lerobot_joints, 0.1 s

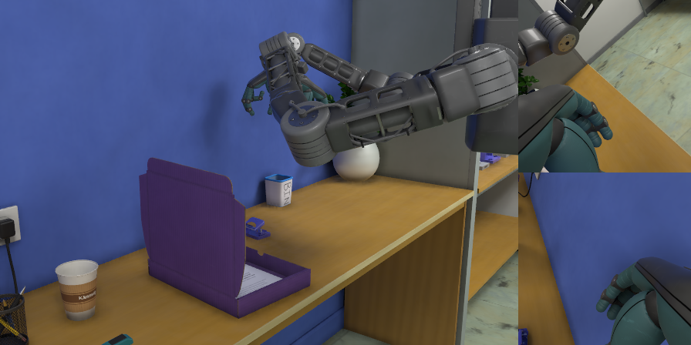R joints 65 27 -31 64 54 -82 -15, 721 -264 1117, -1 -1 -100, 87 50 -1, 40, tips 15 19 125, 24 74 126, 6 74 125, -10 40 66. L joints 68 20 -55 92 96 -91 -46, 465 -23 1121, 0 -1 -100, 40 92 -1, 40, tips 15 -19 125, 23 -74 125, 6 -74 125, -10 -40 67. Torso joints 400. Base. Camera -58 1408 1374, 41 -88 -24, -91 -42 -1
{"right_j1.pos": 65.5, "right_j2.pos": 27.0, "right_j3.pos": -30.8, "right_j4.pos": 63.7, "right_j5.pos": 54.4, "right_j6.pos": -81.7, "right_j7.pos": -14.9, "right_grip.pos": 41, "right_thumb_x.pos": 14.7, "right_thumb_y.pos": 19.5, "right_thumb_z.pos": 124.5, "right_index_x.pos": 23.8, "right_index_y.pos": 74.4, "right_index_z.pos": 125.6, "right_middle_x.pos": 6.5, "right_middle_y.pos": 73.9, "right_middle_z.pos": 125.2, "right_ring_x.pos": -9.9, "right_ring_y.pos": 40.3, "right_ring_z.pos": 66.3, "left_j1.pos": 67.5, "left_j2.pos": 19.5, "left_j3.pos": -54.5, "left_j4.pos": 91.9, "left_j5.pos": 96.4, "left_j6.pos": -91.4, "left_j7.pos": -45.7, "left_grip.pos": 42, "left_thumb_x.pos": 15.2, "left_thumb_y.pos": -19.4, "left_thumb_z.pos": 124.6, "left_index_x.pos": 23.4, "left_index_y.pos": -74.4, "left_index_z.pos": 125.1, "left_middle_x.pos": 5.8, "left_middle_y.pos": -74.3, "left_middle_z.pos": 124.9, "left_ring_x.pos": -10.0, "left_ring_y.pos": -40.1, "left_ring_z.pos": 66.6, "t1.pos": 400.3, "forward.pos": 0.0, "left.pos": 0.0, "turn_left.pos": 0.0}

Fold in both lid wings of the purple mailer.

{"right_j1.pos": 65.5, "right_j2.pos": 26.9, "right_j3.pos": -30.9, "right_j4.pos": 63.7, "right_j5.pos": 54.3, "right_j6.pos": -81.6, "right_j7.pos": -14.8, "right_grip.pos": 42, "right_thumb_x.pos": 14.5, "right_thumb_y.pos": 19.4, "right_thumb_z.pos": 124.6, "right_index_x.pos": 24.0, "right_index_y.pos": 74.7, "right_index_z.pos": 125.8, "right_middle_x.pos": 6.5, "right_middle_y.pos": 74.1, "right_middle_z.pos": 125.3, "right_ring_x.pos": -9.9, "right_ring_y.pos": 40.3, "right_ring_z.pos": 66.4, "left_j1.pos": 67.6, "left_j2.pos": 19.5, "left_j3.pos": -54.5, "left_j4.pos": 91.8, "left_j5.pos": 96.4, "left_j6.pos": -91.5, "left_j7.pos": -45.8, "left_grip.pos": 42, "left_thumb_x.pos": 15.4, "left_thumb_y.pos": -19.4, "left_thumb_z.pos": 124.6, "left_index_x.pos": 23.4, "left_index_y.pos": -74.5, "left_index_z.pos": 125.2, "left_middle_x.pos": 5.8, "left_middle_y.pos": -73.6, "left_middle_z.pos": 124.9, "left_ring_x.pos": -10.0, "left_ring_y.pos": -40.1, "left_ring_z.pos": 66.7, "t1.pos": 400.3, "forward.pos": 11.7, "left.pos": 54.2, "turn_left.pos": 6.1}
